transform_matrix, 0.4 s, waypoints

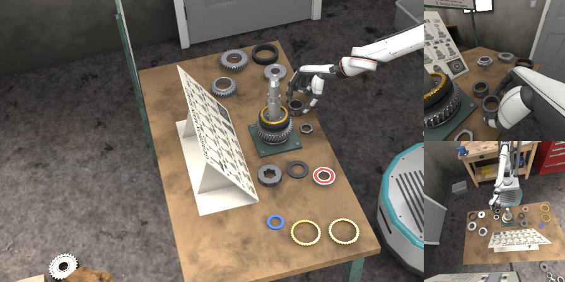R 668 -151 33, 51 26 -82, 46 -89 1, 34, tips 22 27 177, 22 100 178, 9 64 89, -14 61 79, -31 60 72. Camera 1065 1255 1510, -4 -66 -75, -98 15 -9
matrix: 0.726 0.463 0.509 0.668 0.383 -0.886 0.259 -0.151 0.571 0.007 -0.821 0.033; gripper: 0.034; thumb: 0.022 0.027 0.177; index: 0.022 0.100 0.178; middle: 0.009 0.064 0.089; ring: -0.014 0.061 0.079; little: -0.031 0.060 0.072

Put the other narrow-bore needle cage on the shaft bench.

matrix: 0.728 0.462 0.507 0.669 0.382 -0.887 0.259 -0.151 0.569 0.006 -0.822 0.035; gripper: 0.036; thumb: 0.022 0.025 0.177; index: 0.022 0.101 0.179; ring: -0.015 0.061 0.080
